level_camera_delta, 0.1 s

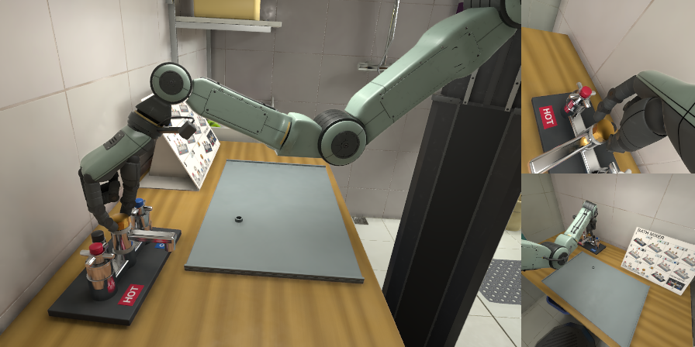R -248 331 512, 0 100 0, -83 0 -56, 2, tips 1 41 149, 39 71 150, 8 54 84, -13 50 74. Base. Camera 456, 2 41 91, 100 -5 0

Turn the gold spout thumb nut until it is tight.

R500500500500500500498t510505500i494493498m500500499r500500499 B500500500
